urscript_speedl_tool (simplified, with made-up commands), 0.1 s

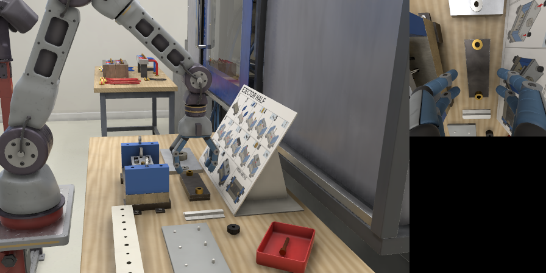R -20 430 1183, 0 100 0, 97 0 22, 71, tips 18 -44 147, 18 43 146, -18 44 146, -18 -43 146. Base. Camera 1353, 1 28 96, 100 -2 0

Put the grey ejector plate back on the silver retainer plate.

speedl(in_tool([0.000, 0.000, 0.000, 0.00, 0.00, 0.00]), a=5)
rq_move(110)
set_thumb([0.000, 0.000, 0.000])
set_index([0.000, 0.000, 0.000])
set_middle([0.000, 0.000, 0.000])
set_ring([0.000, 0.000, 0.000])
set_base([0.000, 0.000, 0.00])
